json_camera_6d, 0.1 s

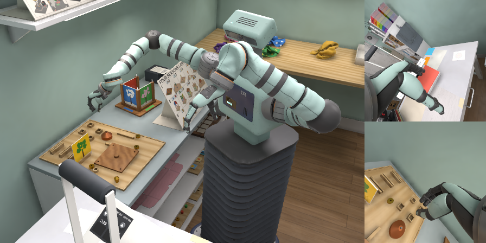R -410 -58 1614, -4 83 56, -94 -23 27, 16, tips 12 25 105, 20 54 106, 6 54 105. L 53 3 946, 0 83 55, 83 -30 46, 81, tips 13 10 103, 18 -89 104, 3 -90 105. Base. Camera 1036, 0 -83 -55
{"right": {"position": [-0.410, -0.058, 1.614], "rotation": [-0.347, 0.509, -0.788, -0.937, -0.226, 0.266], "gripper": 0.016, "thumb": [0.012, 0.025, 0.105], "index": [0.020, 0.054, 0.106], "middle": [0.006, 0.054, 0.105]}, "left": {"position": [0.053, 0.003, 0.946], "rotation": [-0.554, -0.461, 0.694, 0.833, -0.304, 0.463], "gripper": 0.081, "thumb": [0.013, 0.010, 0.103], "index": [0.018, -0.089, 0.104], "middle": [0.003, -0.090, 0.105]}, "base": [0.000, 0.000, 0.000]}

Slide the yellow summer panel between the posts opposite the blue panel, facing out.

{"right": {"position": [-0.417, -0.044, 1.599], "rotation": [-0.351, 0.507, -0.788, -0.936, -0.225, 0.272], "gripper": 0.016, "thumb": [0.012, 0.025, 0.105], "index": [0.020, 0.054, 0.106], "middle": [0.006, 0.054, 0.105]}, "left": {"position": [0.054, 0.002, 0.946], "rotation": [-0.554, -0.461, 0.693, 0.833, -0.302, 0.464], "gripper": 0.081, "thumb": [0.013, 0.010, 0.103], "index": [0.018, -0.089, 0.104], "middle": [0.003, -0.090, 0.105]}, "base": [0.000, 0.000, 0.000]}
